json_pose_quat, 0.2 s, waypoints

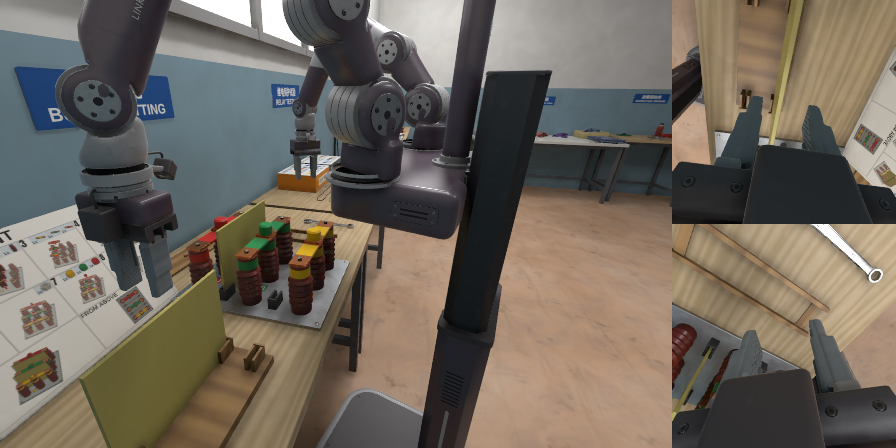R 465 -211 1081, 1 0 -100, -51 -86 -1, 47. L 227 500 1117, 1 0 -100, 97 25 1, 40. Base. Camera -165 682 1351, 45 -80 -39, -87 -50 1
{"right": {"position": [0.465, -0.211, 1.081], "rotation": [0.002, -0.964, 0.267, -0.005], "gripper": 0.047}, "left": {"position": [0.227, 0.500, 1.117], "rotation": [0.002, 0.614, 0.790, 0.004], "gripper": 0.040}, "base": [0.000, 0.000, 0.000]}

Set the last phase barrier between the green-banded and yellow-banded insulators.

{"right": {"position": [0.466, -0.211, 1.081]}, "left": {"position": [0.229, 0.488, 1.084], "rotation": [-0.003, 0.614, 0.789, 0.004]}}
